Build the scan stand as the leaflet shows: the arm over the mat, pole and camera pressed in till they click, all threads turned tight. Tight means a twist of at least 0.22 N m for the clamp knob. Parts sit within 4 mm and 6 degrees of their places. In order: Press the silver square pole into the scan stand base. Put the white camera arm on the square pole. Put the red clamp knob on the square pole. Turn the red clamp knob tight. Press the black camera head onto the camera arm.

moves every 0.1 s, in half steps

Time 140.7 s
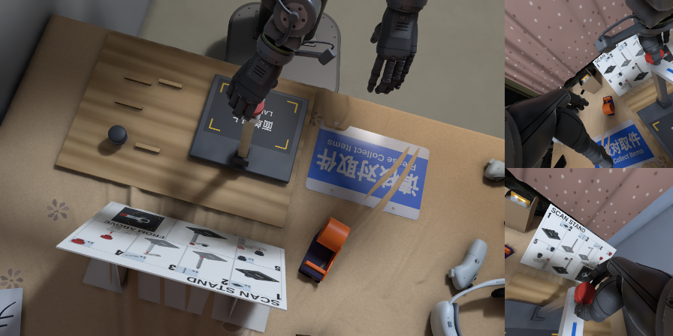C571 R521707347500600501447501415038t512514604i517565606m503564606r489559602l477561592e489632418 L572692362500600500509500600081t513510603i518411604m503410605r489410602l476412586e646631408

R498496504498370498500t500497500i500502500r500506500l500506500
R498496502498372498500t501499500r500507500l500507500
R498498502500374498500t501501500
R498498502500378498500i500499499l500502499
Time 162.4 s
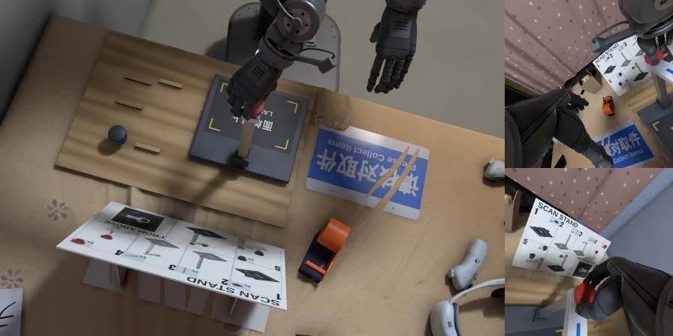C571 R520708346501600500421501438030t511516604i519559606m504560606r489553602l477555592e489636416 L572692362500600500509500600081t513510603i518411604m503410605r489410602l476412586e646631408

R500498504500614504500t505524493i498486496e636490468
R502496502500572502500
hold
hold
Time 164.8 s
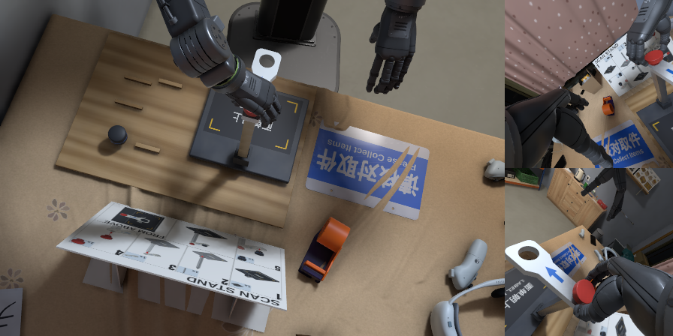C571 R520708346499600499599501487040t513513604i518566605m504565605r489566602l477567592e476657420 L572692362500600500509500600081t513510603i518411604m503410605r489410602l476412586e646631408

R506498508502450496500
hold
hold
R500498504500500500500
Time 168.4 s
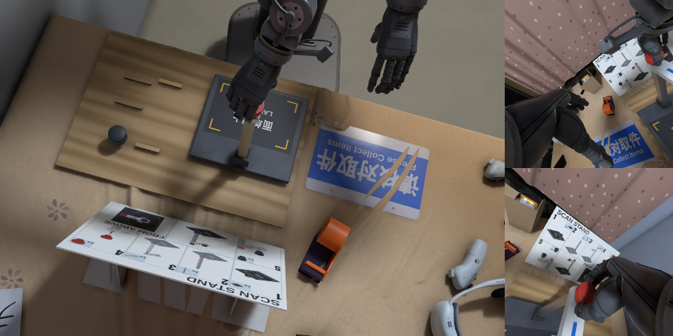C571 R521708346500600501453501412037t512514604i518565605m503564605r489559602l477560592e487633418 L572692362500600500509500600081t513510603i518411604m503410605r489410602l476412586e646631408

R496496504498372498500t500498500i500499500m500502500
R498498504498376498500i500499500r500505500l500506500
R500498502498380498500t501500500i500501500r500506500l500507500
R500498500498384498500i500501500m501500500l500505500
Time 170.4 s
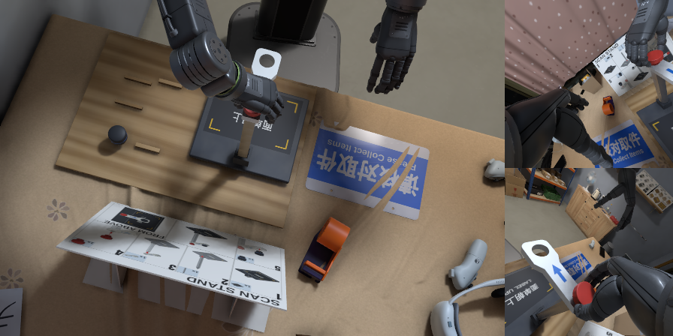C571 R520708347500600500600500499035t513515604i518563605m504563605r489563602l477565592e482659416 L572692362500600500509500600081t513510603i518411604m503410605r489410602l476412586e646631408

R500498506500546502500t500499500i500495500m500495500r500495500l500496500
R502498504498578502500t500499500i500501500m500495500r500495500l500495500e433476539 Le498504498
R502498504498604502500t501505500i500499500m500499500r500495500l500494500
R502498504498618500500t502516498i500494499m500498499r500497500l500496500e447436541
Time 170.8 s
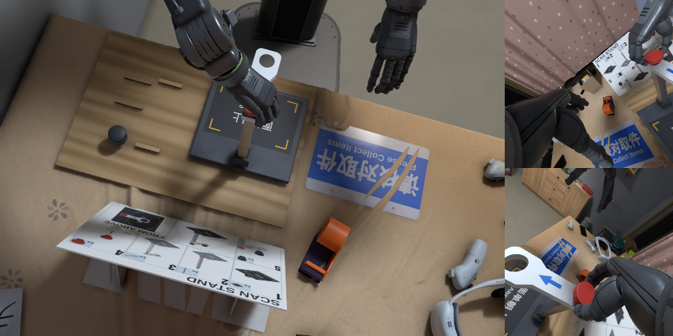C571 R520708347498600501587502452033t512515605i518562605m504561606r489557602l477559592e472655422 L572692362500600500509500600081t513510603i518411604m503410605r489410602l476412586e646631408

R504498504498620496500t502523495i499488498m500495498
R504496502496614496500t503523493i499487497m500492497
R506498502498610498500t504523493i499485496m500490497r500499500l500499500e518436500
R506496500498612500500r500498500l500498500e526468488
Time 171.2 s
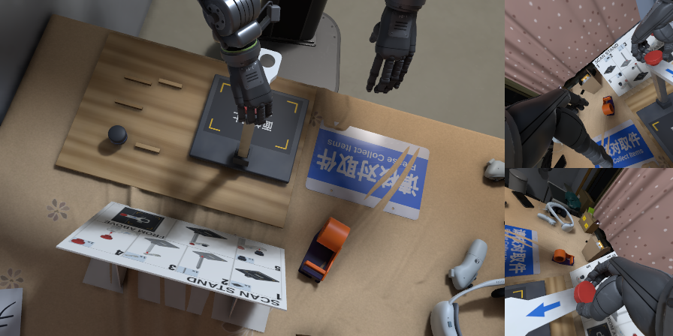C571 R520708347499600501542501409031t510518604i518562605m503561605r489556602l477558592e469641426 L572692362500600500509500600081t513510603i518411604m503410605r489410602l476412586e646631408

R506496498498618500500
R504496498496624502500
R504496498496628502500e581490453
R504496498498630502500e601486449
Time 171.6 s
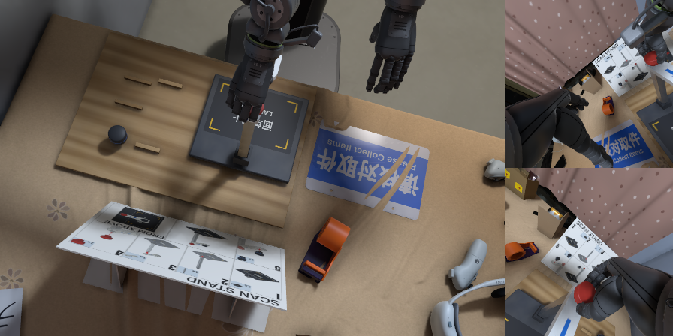C571 R520708347501600501469501405030t510518604i517561605m503560605r489554602l477556592e478639421 L572692362500600500509500600081t513510603i518411604m503410605r489410602l476412586e646631408

R502496498498632504500e621480452
R500496498498632504500t506524493e631488456
R500496500498616504500e628490466
R502494500500582504500e604492479
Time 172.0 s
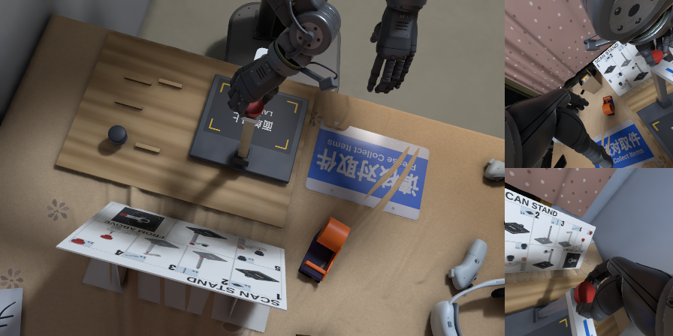C571 R520708346501600500411501455030t510517604i517561605m503560605r489554602l477556592e498636414 L572692362500600500509500600081t513510603i518411604m503410605r489410602l476412586e646631408

R502494500500548502500e572494489
R500494500498522502500
hold
hold
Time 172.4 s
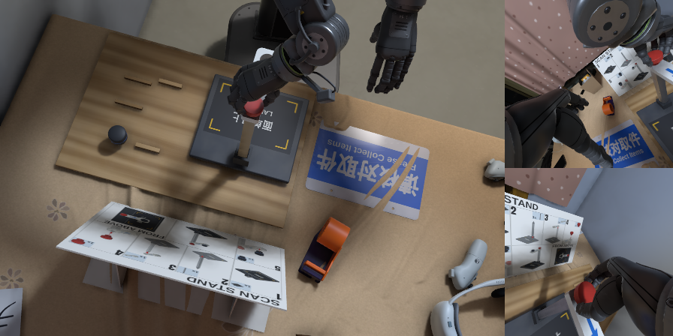C571 R520708346500600500403500475030t510517604i517561605m503560605r489554602l477556592e507634413 L572692362500600500509500600081t513510603i518411604m503410605r489410602l476412586e646631408

hold
R500498502500500500500
hold
hold
hold
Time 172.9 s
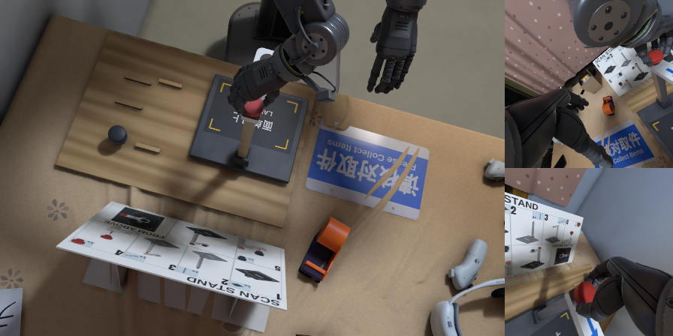C571 R520708347500600500403500475030t511518604i517561605m503560605r489554602l477556592e507634413 L572692362500600500509500600081t513510603i518411604m503410605r489410602l476412586e646631408

R500498502
hold
hold
hold
R500496502500490500500t504518496i500489498m500493498
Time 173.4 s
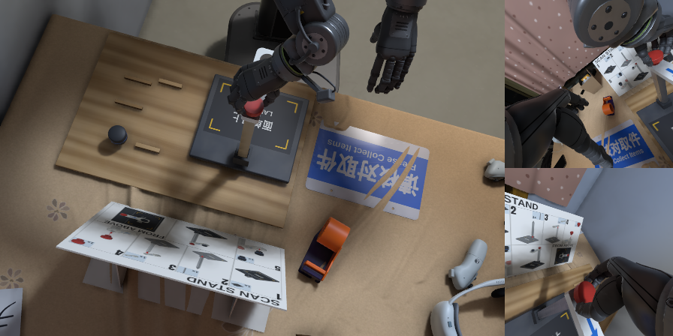C571 R520708347500600500403500475030t511517604i517561605m503560605r489554602l477556592e506634413 L572692362500600500509500600081t513510603i518411604m503410605r489410602l476412586e646631408

R502496502500474500500t502506499i500496499m500498499
R500496502500438500500t500499500i500501500m500501500r500501500l500501500
R500496502500404500500t499499500i500501500m500501500r500502500l500502500e418484523
R500498504500382500500t499499500i500501500m500502500r500503500l500503500e382510530
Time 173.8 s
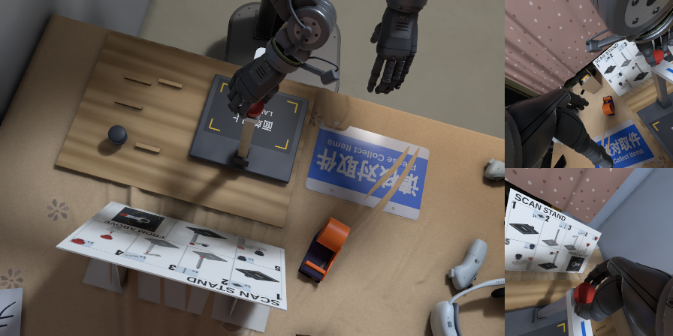C571 R520708346500600501422500438035t512515604i517563605m503562606r489556602l477558592e499631415 L573692362500600500509500600081t513510603i518411604m503410605r489410602l476412586e646631408

R500500504500376500500t499498500i500502500m500502500r500503500l500503500e364542536
R498498504500374498500t499497500i500504500m501504500r500504500l500504500
R498496502498374498500i500503500
R498498504498374498500t500498500i500501500r500505500l500505500
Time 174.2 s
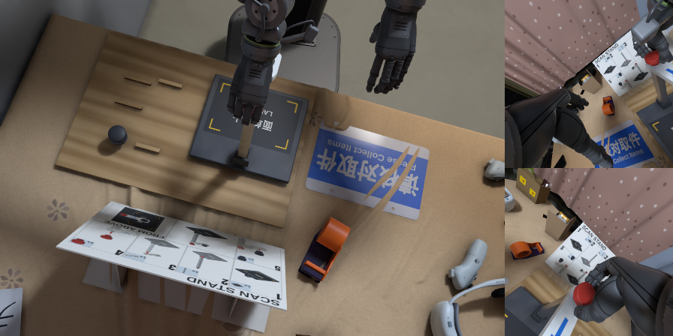C571 R520708347499600501489501401041t511512604i517566605m504566606r489560602l477562592e477636422 L572692362500600500509500600081t513510603i518411604m503410605r489410602l476412586e646631408

R500500504500376498500t501500500i500499500m500500499r500506500l500506500
R500498502500382498500m500499500
R500496500498386496500t501501500
R500498500498386496500e486592498
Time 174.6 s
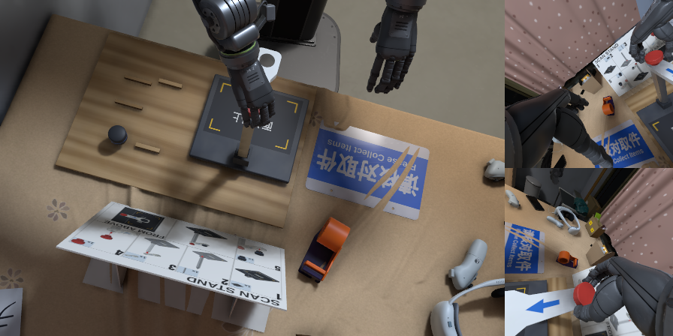C571 R520708347498600501558502419040t512513604i517565605m504565606r489565602l477567592e468644426 L572692362500600500509500600081t513510603i518411604m503410605r489410602l476412586e646631408

R498500502500380496500
R500500506500402496500
R504498506500442494500
hold
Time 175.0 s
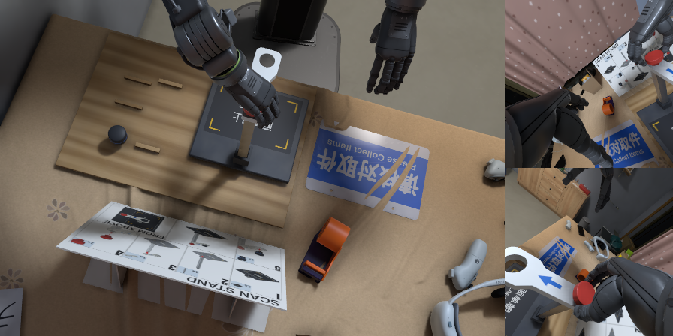C571 R520708347500600500591501458039t512513604i517565605m504565606r489566602l477567592e471657423 L572692361500600500509500600081t513510603i518411604m503410605r489410602l476412586e646631408

hold
hold
Rt500501500m500499500r500499500
R500500502500506500500t500505500i500495500m500494500r500495500l500496500
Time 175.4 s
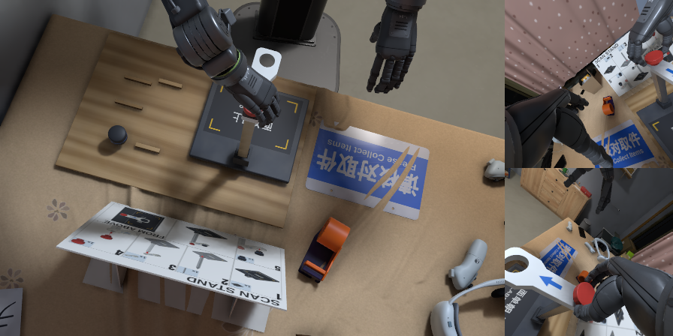C571 R520708347500600500591500459038t512514604i517565605m504565606r489565602l477567592e471657423 L572692362500600500509500600081t513510603i518411604m503410605r489410602l476412586e646631408

R502500504500516500500
R502500504500546502500t500502500i500495500m500494500r500495500l500496500
R504498504500578502500i500499500m500499500r500494500l500495500e478454520
R502498502498600502500t502511498i500496499m500497499l500494500
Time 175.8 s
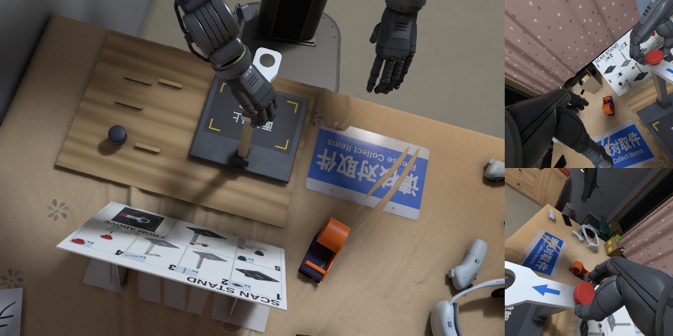C571 R520708347499600501573502432034t511515605i518561606m504561606r489558602l477561592e468654425 L572692362500600500509500600081t513510603i518411604m503410605r489410602l476412586e646631408

R504498502498608500500t503521495i500491498m500495498
R504498502498614498500t504525493i500488497m500493497e516448496
R504496500498622500500m500492497
R504496498496628500500t505523494i499486497m500490497r500499500l500498500
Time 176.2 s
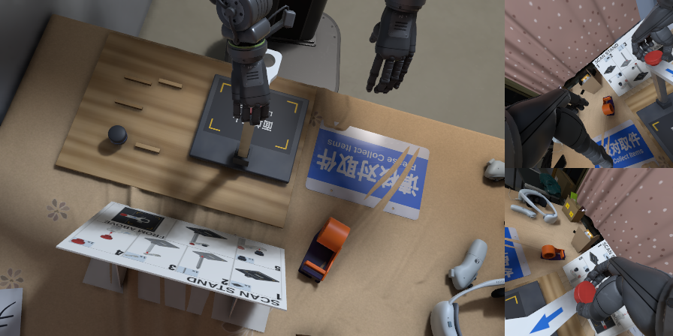C571 R520708347500600502510502401031t511518604i518561605m503561605r489556602l477558592e469643426 L572692362500600500509500600081t513510603i518411604m503410605r489410602l476412586e646631408

R504496498496630502500
R502496498498630502500r500499500e589482451
R502496498498628504500e613470449
R502496500498606504500e611464459
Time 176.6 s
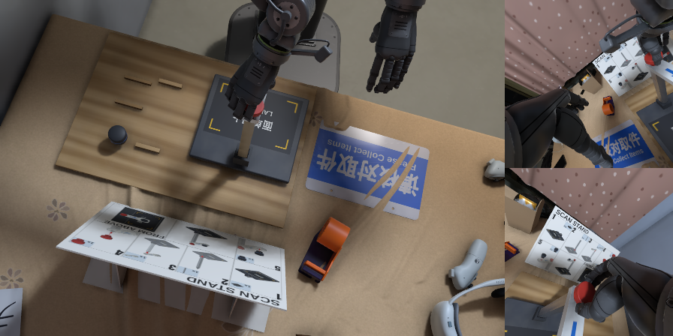C571 R520708346501600501436501423031t511517604i518561605m503560605r489555602l477556592e483639418 L572692362500600500509500600081t513510603i518411604m503410605r489410602l476412586e646631408

R502496500498574504500t505524493m501492498e586474473
R502496502500540502500
R500496502
hold
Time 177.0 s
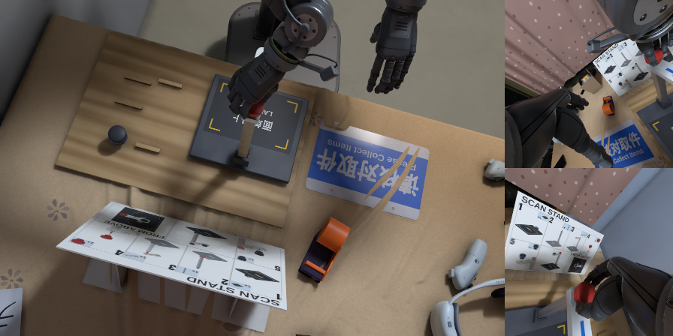C571 R520708346500600500419500441031t511517604i518561605m504561606r489555602l477556592e493636415 L572692362500600500509500600081t513510603i518411604m503410605r489410602l476412586e646631408

hold
R502496500
hold
hold
R500498502
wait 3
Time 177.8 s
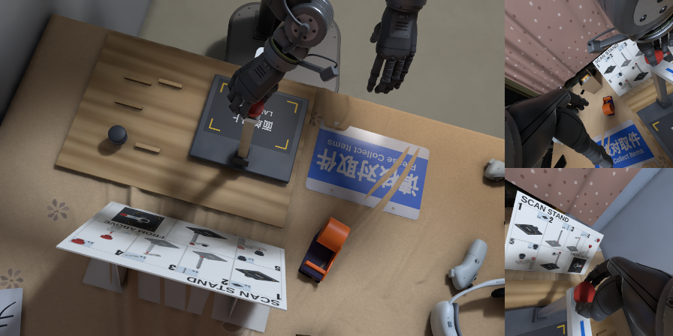C571 R520708347500600500419500441031t512517604i518561605m504561606r489555602l477556592e493636415 L572692362500600500509500600081t513510603i518411604m503410605r489410602l476412586e646631408

R500498502
Rt506524493m500491497
hold
hold
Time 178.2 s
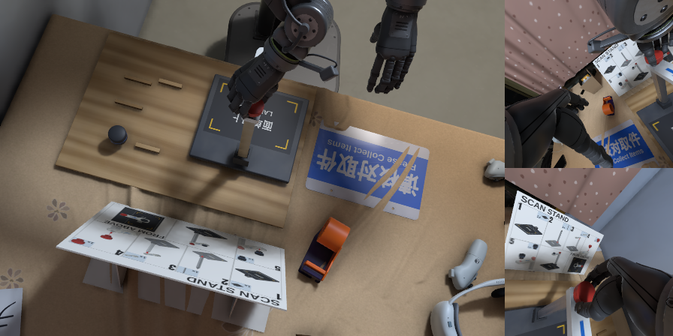C571 R520708347500600500419500441031t513517604i518561605m503560606r489555602l477556592e493636415 L572692362500600500509500600081t513510603i518411604m503410605r489410602l476412586e646631408

Rt504521495i499488497m500493498
Rt501509498i500495499m500497499
Rt499500500i500501500m500501500
Rt500499500r500501500l500501500
Rt500499500i500502500m500502500r500503500l500503500
Rt500498500i500502500m500502500r500504500l500504500
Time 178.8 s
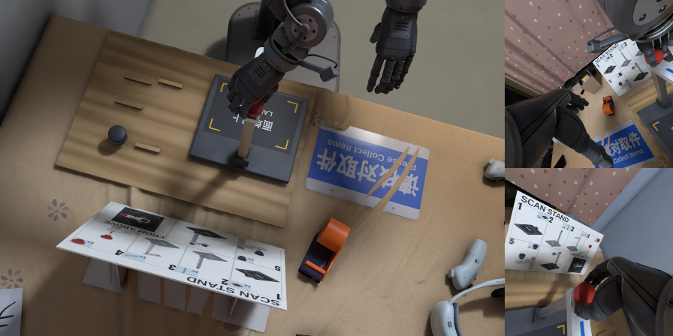C571 R520708346500600500419500441034t512515604i518563606m503562606r489555602l477556592e493636415 L572692362500600500509500600081t513510603i518411604m503410605r489410602l476412586e646631408

Rt500496500i500504500m500505500r500506500l500506500
Rt501491500i500509500m500509500r500511500l500515500
Rt501488500i500513500m500513500r500516500l500517499
Rt500485500i500516500m500516499r500520500l500517496
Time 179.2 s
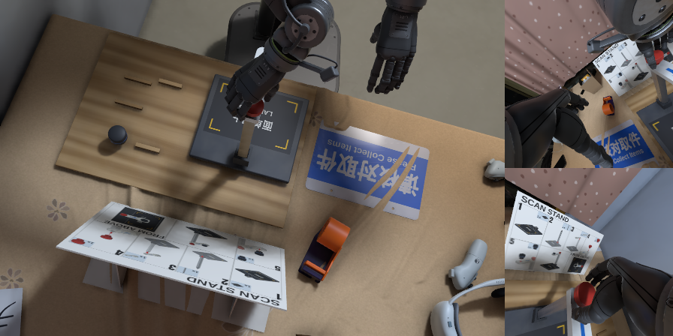C571 R520708346500600500419500441048t513509605i518570606m503569606r489565602l477569593e493636415 L572692362500600500509500600081t513510603i518411604m503410605r489410602l476412586e646631408

Rt500484499i500515499m500517499r500519500l500513495
Rt500488498i500510498m500513499r500515499l500509495
Ri500506499l499508496
hold
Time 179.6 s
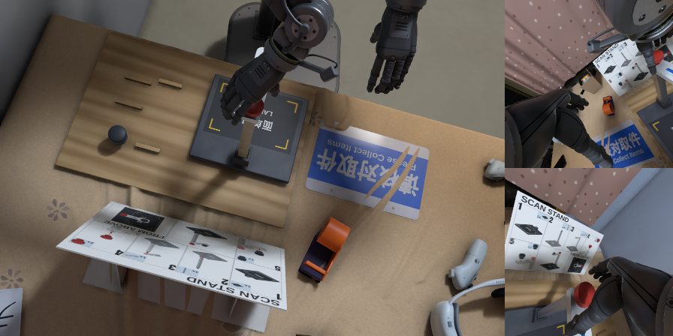C571 R520708346500600500419500441080t513491604i518587605m503588605r489588602l477584588e493636415 L572692362500600500509500600081t513510603i518411604m503410605r489410602l476412586e646631408

Rt500499500
hold
hold
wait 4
R502488502
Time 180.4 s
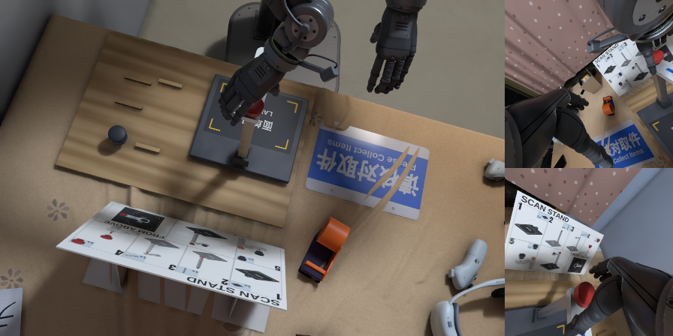C571 R520708346500600500419500441080t513490603i518589604m503590605r489590602l476588585e493636415 L572692362500600500509500600081t513510603i518411604m503410605r489410602l476412586e646631408

R502474502e510484502
R506456504500496500500e512464508
R510442508500490500500e506456514
R516442514500478500500
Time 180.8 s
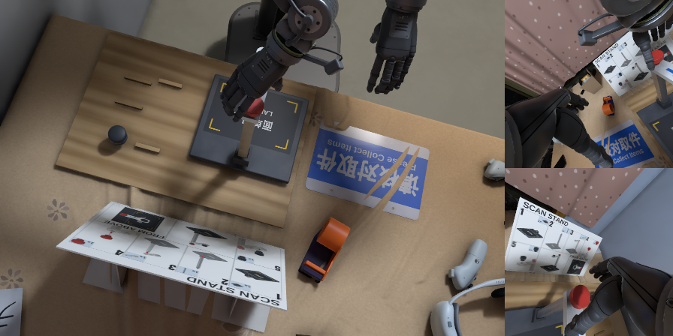C571 R521702347500600500421500439080t513490603i518589604m503590605r489590602l476588585e494630417 L572692362500600500509500600081t513510603i518411604m503410605r489410602l476412586e646631408

R520456516500466500500
R522472518500460500500
R524484518500456500500
R528496520500456500500
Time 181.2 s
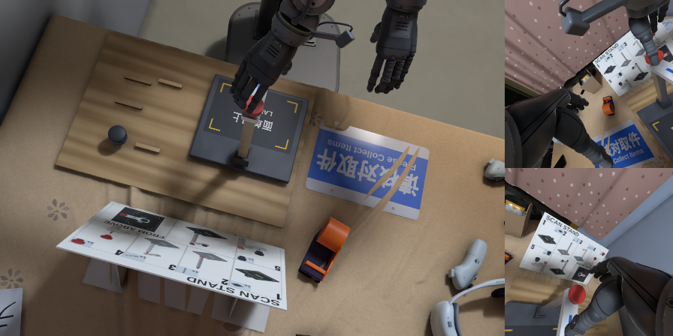C571 R525696349500600500437500423080t513490603i518589604m503590605r489590602l476588585e490626420 L572692362500600500509500600081t513510603i518411604m503410605r489410602l476412586e646631408

R530502520500456500500
R532508522500456500500
R532512522500456500500
R532518522500456498500
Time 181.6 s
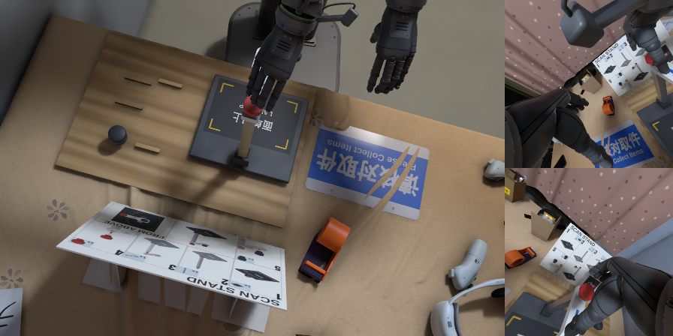C571 R531697353499600500460499408080t513490603i518589604m503590605r489590602l476588585e486626422 L572692362500600500509500600081t513510603i518411604m503410605r489410602l476412586e646631408

R532520522500456498500
R532524522500456498500
R530526522502456500500
R528528522502456500500
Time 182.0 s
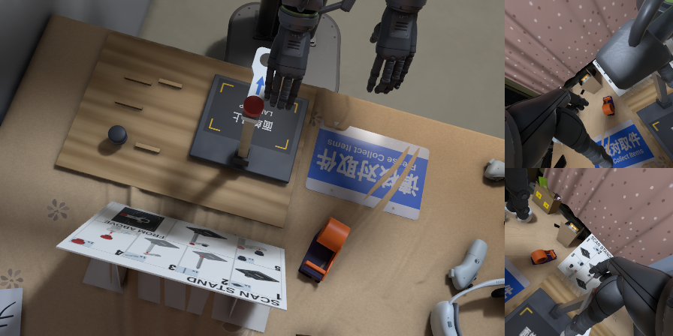C571 R536701356500600500484500401080t513490603i518589604m503590605r489590602l476588585e483628422 L572692362500600500509500600081t513510603i518411604m503410605r489410602l476412586e646631408

R526528520500456500500
R522530520500458498500e488518500
R518534520500460498500e490520498
R512542518500468498500
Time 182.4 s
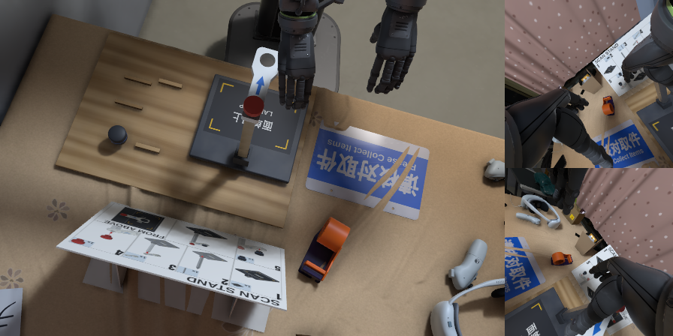C571 R540707360500600500514500401080t513490603i518589604m503590605r489590602l476588585e480631422 L572692362500600500509500600081t513510603i518411604m503410605r489410602l476412586e646631408

R508550516500476500500
R502546512500486500500e490538492
R498530506
R494514504
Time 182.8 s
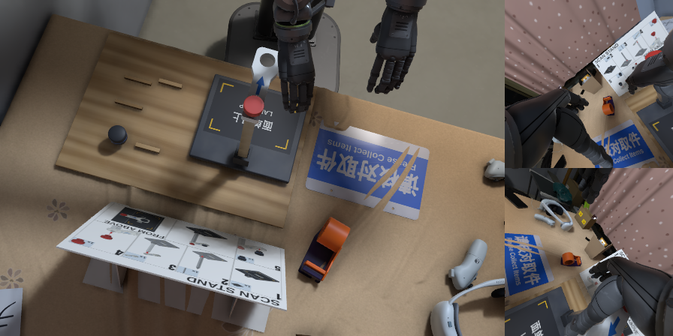C571 R541714361499600500525500403080t513490603i518589604m503590605r489590602l476588585e478637421 L572692362500600500509500600081t513510603i518411604m503410605r489410602l476412586e646631408

R490504506
R488500508
R488498506
R490498506
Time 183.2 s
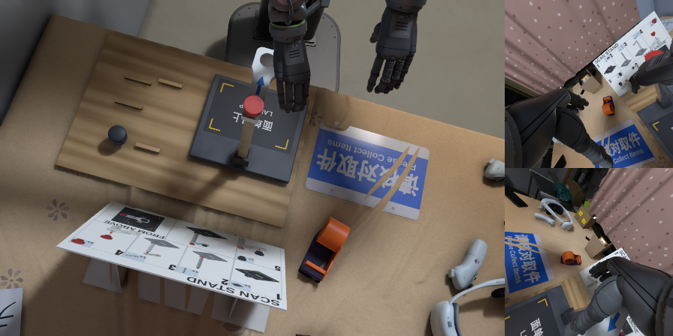C571 R539716362500600500525500403080t513490603i518589604m503590605r489590602l476588585e477638422 L572692362500600500509500600081t513510603i518411604m503410605r489410602l476412586e646631408

R490500504
R492500504
hold
hold
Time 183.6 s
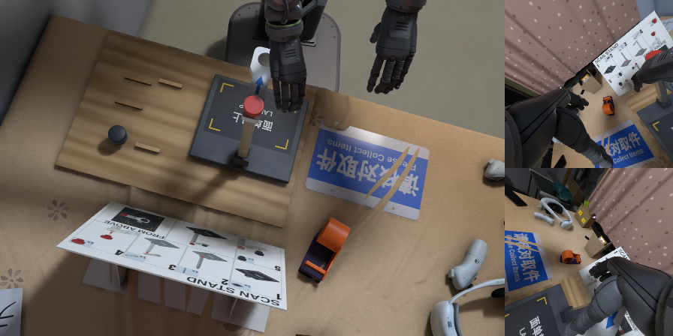C571 R538716362500600500525500403080t513490603i518589604m503590605r489590602l476588585e475638423 L572692362500600500509500600081t513510603i518411604m503410605r489410602l476412586e646631408

hold
R504494502
R510488500
R510488500
hold
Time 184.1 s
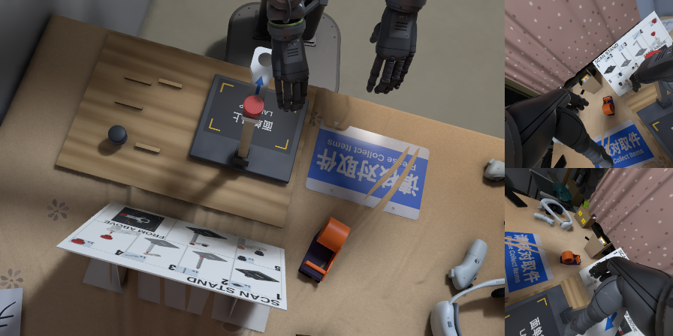C571 R539714362500600500525500403080t513490603i518589604m503590605r489590602l476588585e476637423 L572692362500600500509500600081t513510603i518411604m503410605r489410602l476412586e646631408

hold
hold
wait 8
R502496502t500502501i500498501m501499501r500499500l500499500
R502486502t500511501i500490501m501493500r500493500l500495503
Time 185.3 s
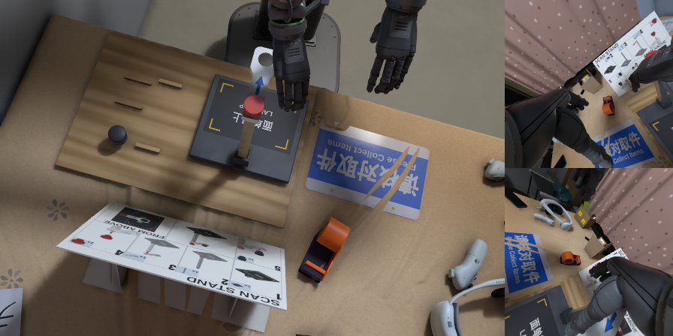C571 R539714362500600500525500403080t513490604i518588605m503589605r489589602l476587586e476637423 L572692362500600500509500600081t513510603i518411604m503410605r489410602l476412586e646631408

R502472500t500516501i500485501m500488500r500488500l500492504
R498450494500494500500t500511501i500487500m500488500r500487500l500493504
R492432486500486500500t500505500i500489500m500488500r500487500l501493503
R476430476500474500500t500502498i500495500m500490500r500494500l501492502
